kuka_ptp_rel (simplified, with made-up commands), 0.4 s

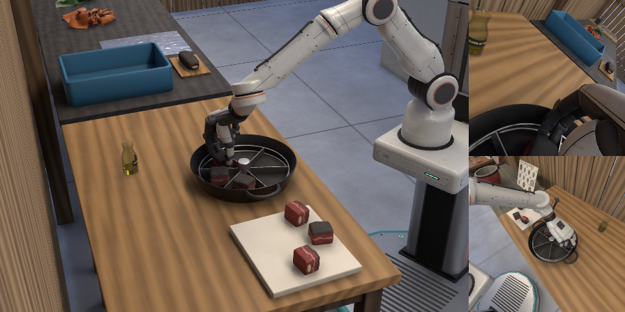R joints 27 32 93 -63 64 86, 568 -395 52, -1 0 -100, -22 -98 0, 56, tips 21 28 177, 34 104 178, 9 105 178, -14 57 93, -30 56 84. Torso joints 495. Camera 1654 835 1042, -58 -63 -52, -72 69 -2

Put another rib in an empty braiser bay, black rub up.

PTP_REL {A1 0.04, A2 -0.27, A3 -0.01, A4 0.07, A5 0.21, A6 -0.34}
GRIP(60.5)
SET_thumb({thumb_x -0.2, thumb_y -0.3, thumb_z -1.0})
